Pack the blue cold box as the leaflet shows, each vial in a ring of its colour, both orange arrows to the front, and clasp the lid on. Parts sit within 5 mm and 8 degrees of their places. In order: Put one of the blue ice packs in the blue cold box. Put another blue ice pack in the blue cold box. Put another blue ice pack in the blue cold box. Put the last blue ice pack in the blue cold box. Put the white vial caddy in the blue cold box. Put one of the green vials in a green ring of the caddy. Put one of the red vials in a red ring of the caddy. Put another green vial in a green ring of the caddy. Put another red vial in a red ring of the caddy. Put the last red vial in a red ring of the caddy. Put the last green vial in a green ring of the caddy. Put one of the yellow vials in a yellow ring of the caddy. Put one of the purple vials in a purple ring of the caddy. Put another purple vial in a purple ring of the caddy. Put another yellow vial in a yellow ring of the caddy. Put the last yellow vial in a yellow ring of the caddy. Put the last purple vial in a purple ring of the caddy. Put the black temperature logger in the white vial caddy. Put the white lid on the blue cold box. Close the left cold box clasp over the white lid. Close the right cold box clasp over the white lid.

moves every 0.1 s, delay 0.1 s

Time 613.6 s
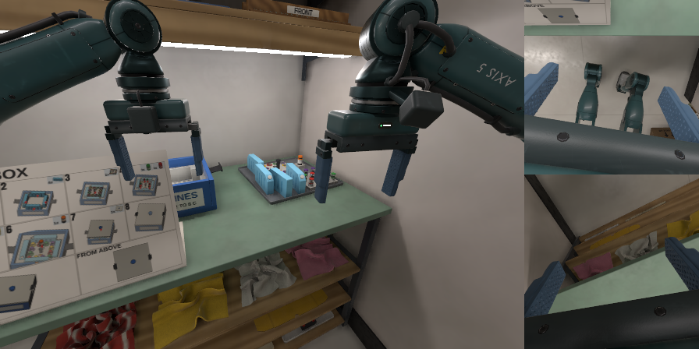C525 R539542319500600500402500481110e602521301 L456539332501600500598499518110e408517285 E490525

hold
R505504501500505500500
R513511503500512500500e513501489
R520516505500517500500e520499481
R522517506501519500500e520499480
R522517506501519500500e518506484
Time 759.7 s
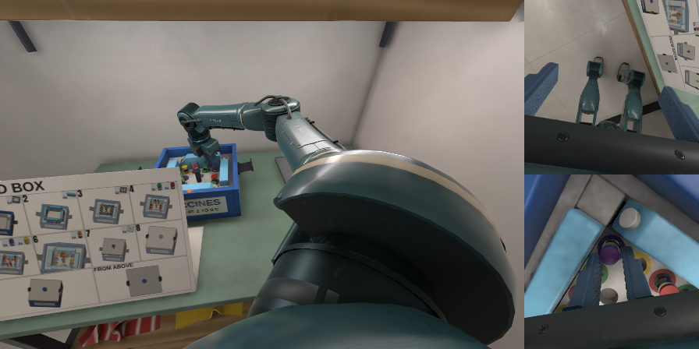C538 R454608404513598517581500442023e511544358 L394534263500600501551499586110e398512195 E441538

R501474501
R506466500
R513466500500500500508
R527476500499499501500
R541488499498498501500
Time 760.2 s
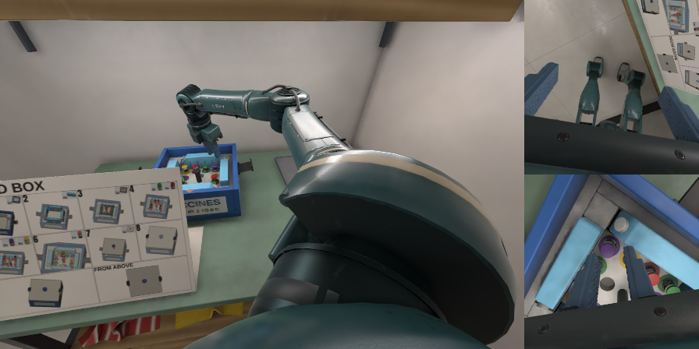C538 R458595404512598517582500442031e515540359 L394534263500600501551499586110e398512196 E441538

R551496499498497501500
R554498499498497501500
R556499498498497501500
R557500498498497501500
R557501498498497501500
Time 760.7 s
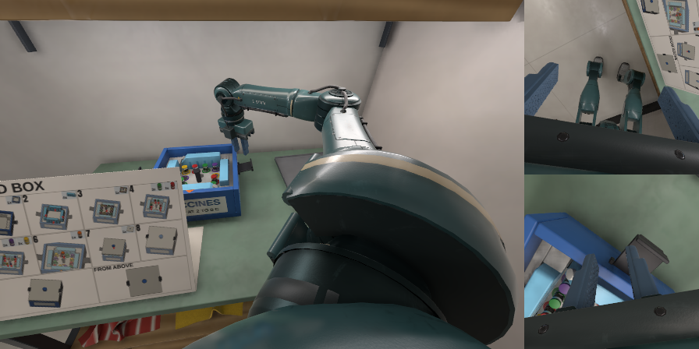C538 R485593403509599514585500447031e541540358 L394534263500600501551499586110e398512196 E441538

R556502498497497501500
R556504498497497500500
R556506498498497500500
R556508498498497501500e537510476
R556509498498497501500e534511475
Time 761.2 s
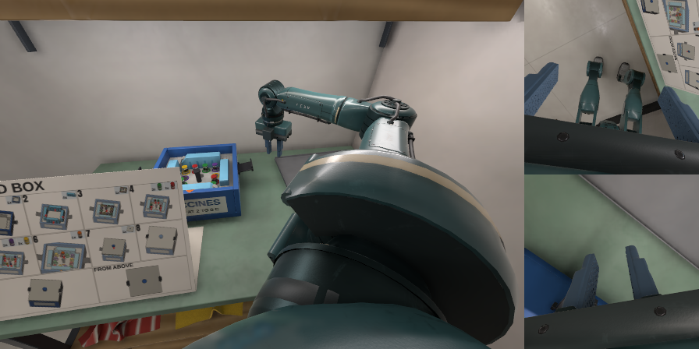C538 R517595402505599511588500452031e569544346 L394533263500600501551499586110e398512196 E441538

R556509497497498501500e530510476
R556509497497498500500e526508477
R557510497498497500500
R556509498498497500500
R556508498498497501500
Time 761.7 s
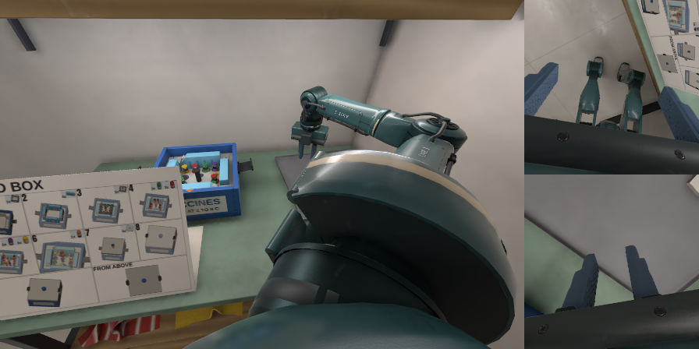C538 R546600400503600507590500457031e584548334 L394533263500600501551499586110e398512196 E441538

R555509497498497501500e516506479
R556509497498497501500e513507482
R556509497497497500500e510505484
R556509497497497500500
R555509497498497500500
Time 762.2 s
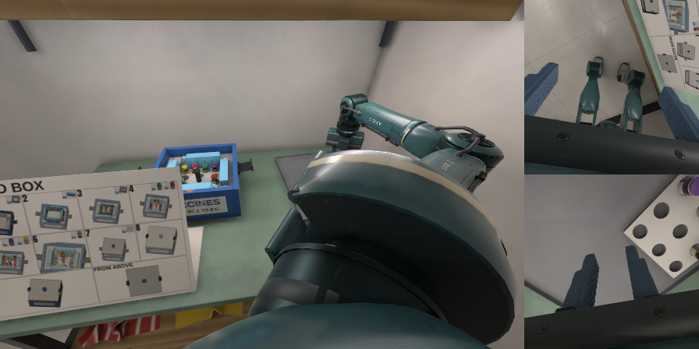C538 R575606399501600503592500462031e590550325 L394534263500600501551499586110e398512196 E441538

R555509497498497501500
R552510497498497501500e501503498
R542515498498498500500e498505501
R529519499e497505503
R515522500e497505504
